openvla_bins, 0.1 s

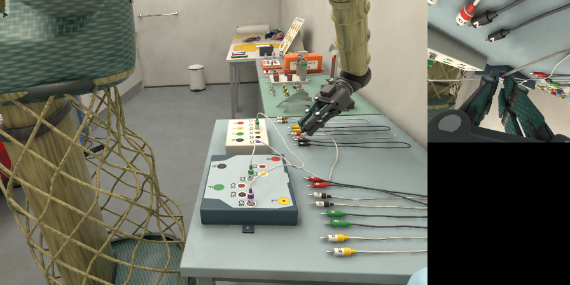R 276 -50 847, -70 68 -20, 53 32 -79, 11. Base. Camera 424, -7 -90 -43

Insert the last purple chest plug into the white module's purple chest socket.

125 116 122 134 137 118 0 128 128 128
